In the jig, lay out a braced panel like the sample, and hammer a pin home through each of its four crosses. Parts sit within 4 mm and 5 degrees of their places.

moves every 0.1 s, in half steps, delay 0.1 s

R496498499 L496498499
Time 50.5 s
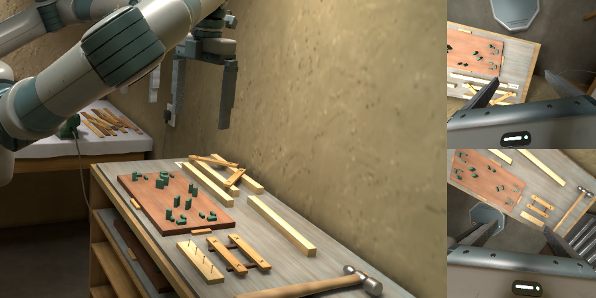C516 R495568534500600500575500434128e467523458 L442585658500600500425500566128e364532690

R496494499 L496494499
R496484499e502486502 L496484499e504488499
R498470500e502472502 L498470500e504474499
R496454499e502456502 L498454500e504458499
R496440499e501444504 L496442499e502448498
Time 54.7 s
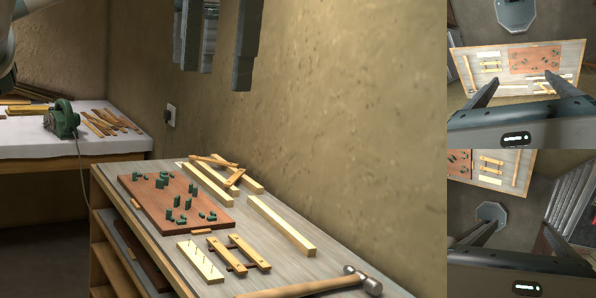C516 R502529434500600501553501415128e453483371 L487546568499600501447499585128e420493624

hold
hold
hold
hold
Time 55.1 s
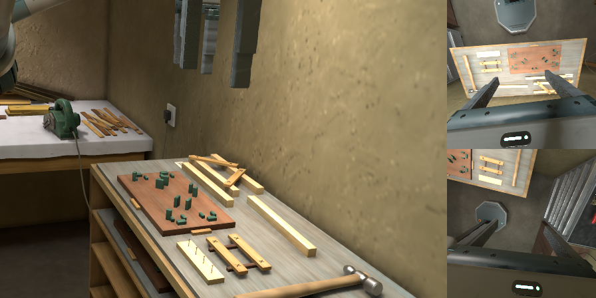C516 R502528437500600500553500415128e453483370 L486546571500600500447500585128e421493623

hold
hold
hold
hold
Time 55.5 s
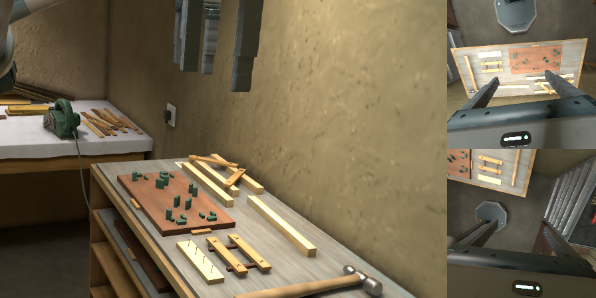C516 R502529435500600500553500415128e453484370 L487546568500600500447499585128e421492622

hold
hold
hold
E503501
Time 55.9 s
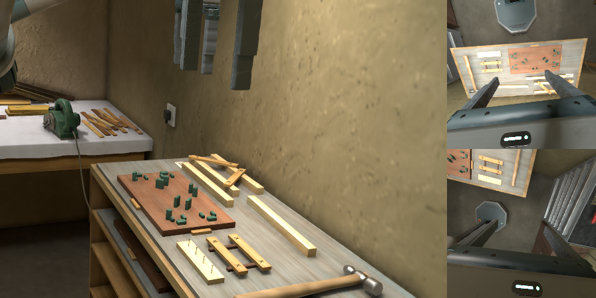C516 R502528435500600500553500415128e453484370 L487546569500600500447500585128e421493622

E520505
E551513
E585521
E611528
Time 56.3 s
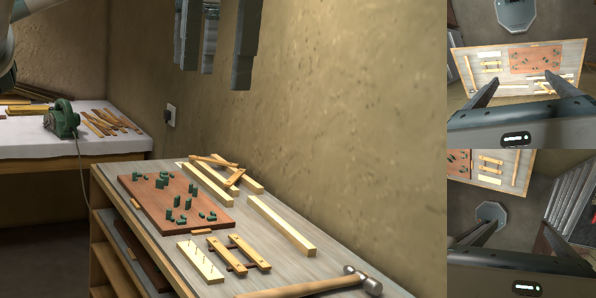C516 R502528435500600500553500415128e453484370 L487546569500600500447500585128e421493622

E621531
E614529
E589523
E554514
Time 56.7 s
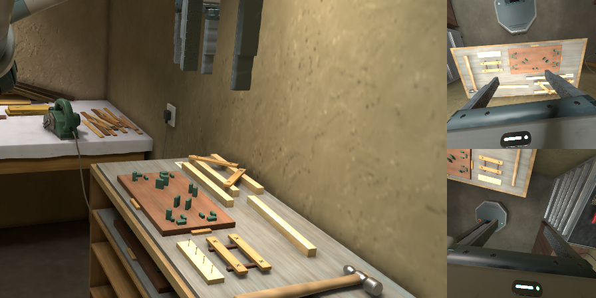C516 R502528435500600500553500415128e453484370 L487546569500600500447500585128e421493622

hold
hold
hold
hold
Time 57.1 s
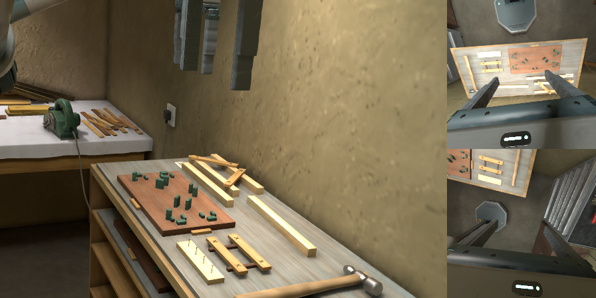C516 R502528435500600500553500415128e453484370 L487546569500600500447500585128e421493622

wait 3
L494500501
L494502498497500500500
L493506493493500503500
L489508487489500505500
L487512481485498507500e501512506
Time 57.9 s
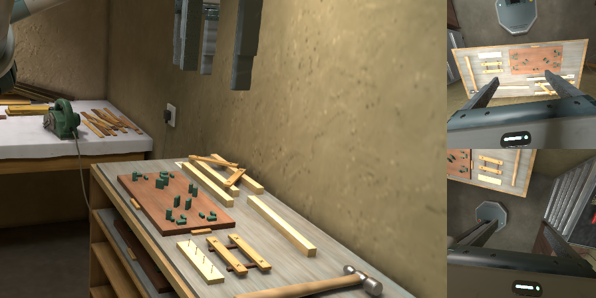C516 R502528435500600500553500415128e453484370 L486546568499600498447501585128e421493622

L483514476480498508500e500516510
L479518470476498510500e499518512
L477518464472498512500e500526514
L473518459469496512500e501530516
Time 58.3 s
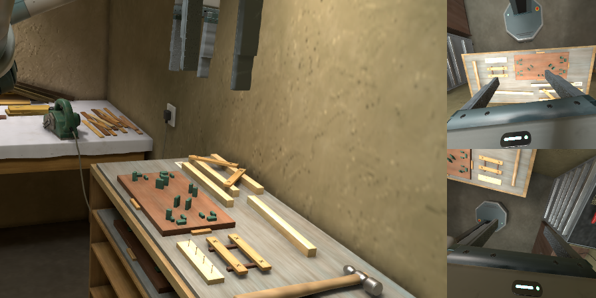C516 R502528435500600500553500415128e453484370 L484549564494599488446508584128e421495624

L472516453465494514500e499536519
L470514449461494517500e500540520
L471510445457492519500e499546522
L470504442453490521500e495546524
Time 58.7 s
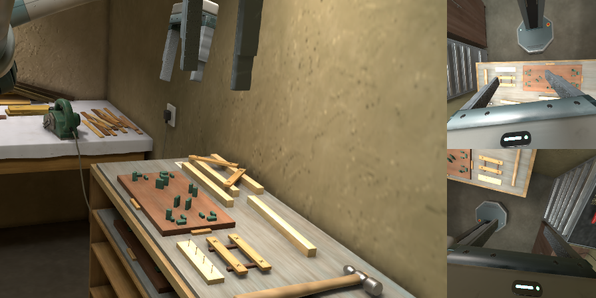C516 R502528435500600500553500415128e453484370 L480552557487594469443519580128e420500627

L470498439449488523500e493552527
L473490439445484525500e489552529
L477480442443482525500e489554529
L483472444440478529500e485560531
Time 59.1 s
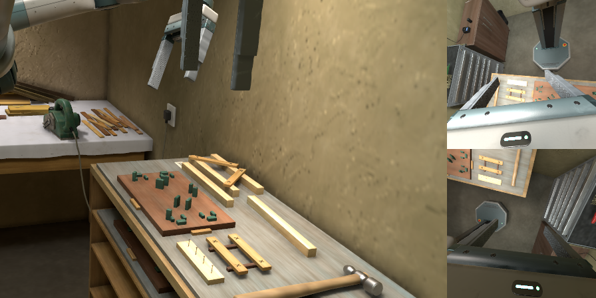C516 R502528435500600500553500415128e453484370 L476552547479580443434532568128e419507631

L490462449437476529500e486562530
L499454457435472532500e482568532
L510446465436470535500e482568529
L522440479433466538500e479572529
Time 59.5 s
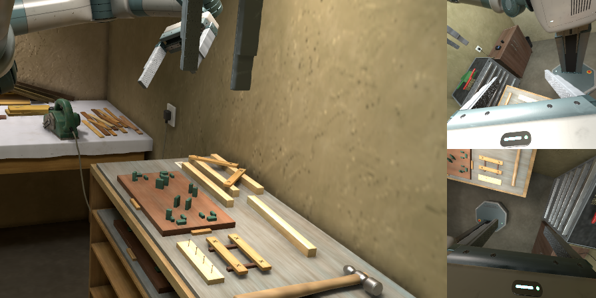C516 R502528435500600500553500415128e453484370 L475546539478552418421539546128e417516636

L535438493434462541500e477572528
L548440512433458546500e471578531
L561444529434456548500e469580530
L574452548434454551500e466580527
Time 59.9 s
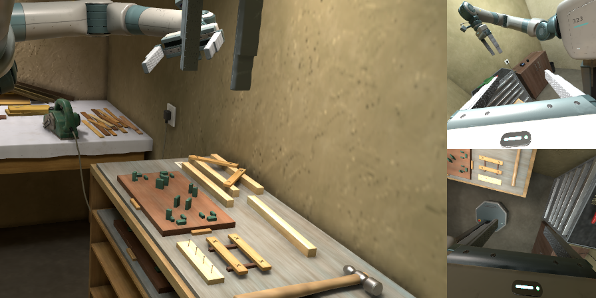C516 R502528435500600500553500415128e453484370 L481537538489515402406530515128e413527641

L586466569433452556500e465578524
L597482589434450558500e461578524
L603504608436448562500e457578523
L604528623438448566500e452576522
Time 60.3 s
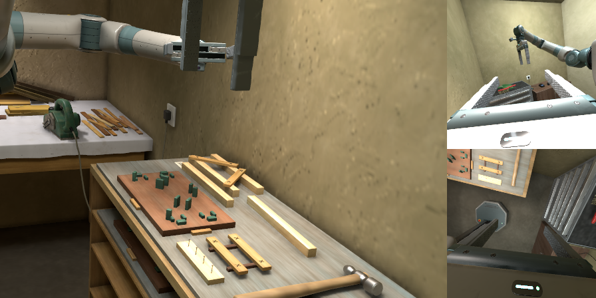C516 R502528435500600500553500415128e453484370 L495532548516480403401499484128e407539646

L603556638437448571500e449578520
L599580644439450575500e448574517
L599574627447456578500e463556510
L601550596456464579500e485524504
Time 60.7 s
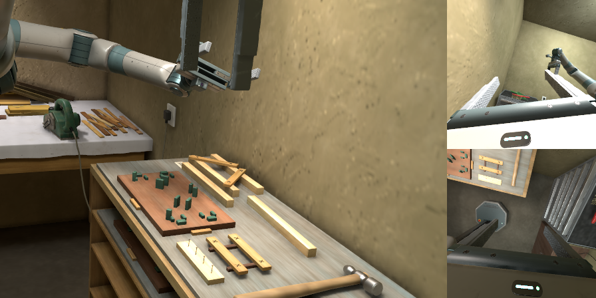C516 R502528435500600500553500415128e453484370 L512540569552464423418454466128e398551649

L600522569460470580500
L594508555461474578500e508484499
L583506549460474577500e512484497
L568508549458474576500
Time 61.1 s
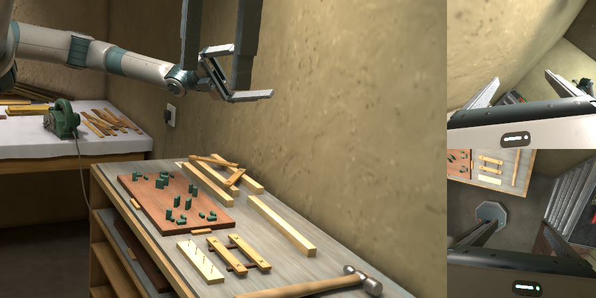C516 R502528435500600500553500415128e453484370 L529546581577477440452418469128e396552650

L556514550455472576500
L542520547455472573500
L529526543453470572500e513486495
L517528539454470571500e513484495
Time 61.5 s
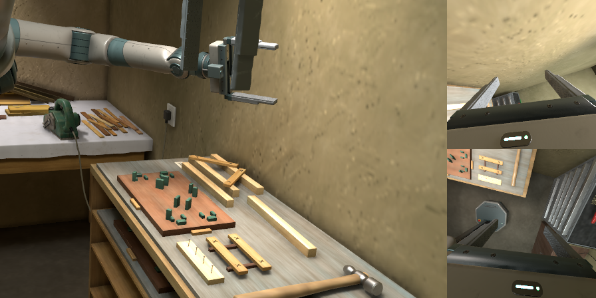C516 R502528435500600500553500415128e453484370 L538548589590500456494401488128e398549650

L503530537456468569500e512476497
L488532533457468567500e512476497
L480522520461470561500
L492478487477478543500
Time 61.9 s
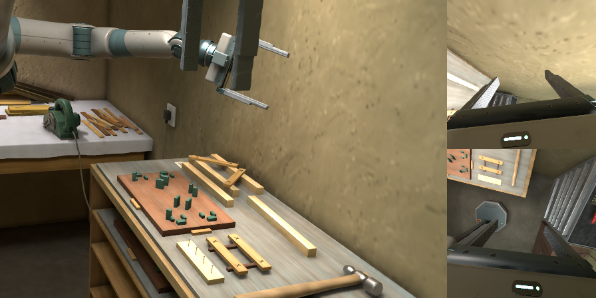C516 R502528435500600500553500415128e453484370 L539554595591526468532406515128e399546649

L506426453495488524500e553418474
L518392427509494509500e559396466
L519452452514492518500e560418461
L509576504513488541500e549476466
